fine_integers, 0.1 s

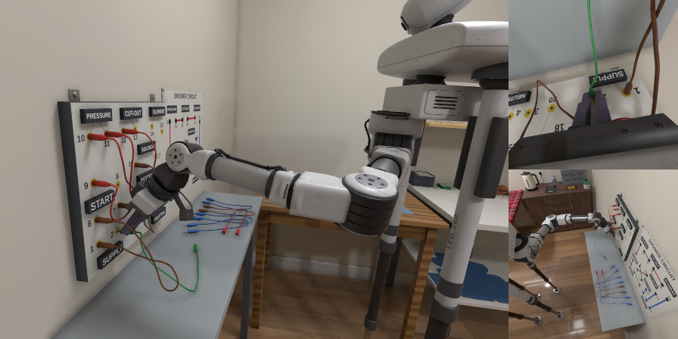R 895 175 943, 61 -7 -79, 13 99 1, 10. Base. Camera 615 773 1247, 0 -97 -24, -100 -1 6
89547,17466,94344,1595,24772,-460,1025,0,0,0

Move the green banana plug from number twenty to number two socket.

90016,17316,94538,1595,24696,-468,0,-9,1,0
